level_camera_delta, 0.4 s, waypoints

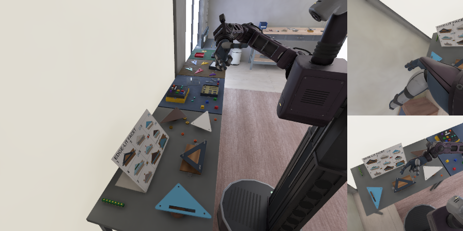R 199 186 589, 44 -4 -90, -74 55 -38, 81, tips 13 -11 103, 20 89 104, 5 90 105, -8 33 56, -18 33 50. Base. Camera 1501, -2 59 81, 100 3 0

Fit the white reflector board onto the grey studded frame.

R436546607444546470500t500500500i500500500m500500500r499500501l499500501
